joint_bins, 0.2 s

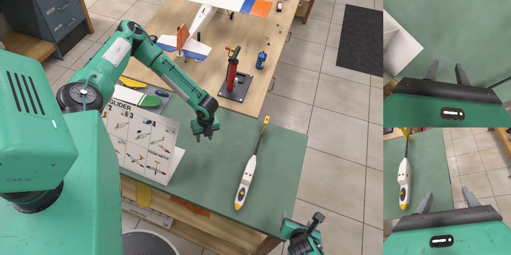R joints 86 19 -130 81 43 -5 -126, 691 3 117, 39 59 -71, 83 -55 -1, 75. L joints 64 71 -99 110 68 -62 -41, 453 417 86, 0 0 -100, 100 8 0, 43. Torso joints 827. Base. Camera 275 -209 1065, 11 57 -81, 98 -19 0

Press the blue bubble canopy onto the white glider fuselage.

128 128 128 128 128 128 128 175 121 150 131 124 136 139 136 99 128 128 128 128
